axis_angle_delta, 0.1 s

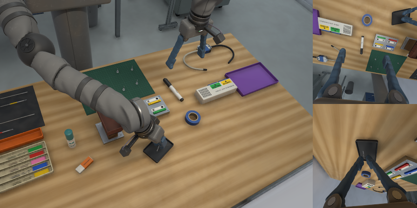R 668 134 848, 4 45 -89, -84 -47 -28, 8. L 474 302 1027, 0 0 -100, 9 -100 0, 124. Camera 982 -145 1624, -49 35 -80, 42 90 13

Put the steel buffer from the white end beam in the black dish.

right position: 0.0 -0.2 -1.4; gripper: 0.0
left position: 0.0 0.0 0.0
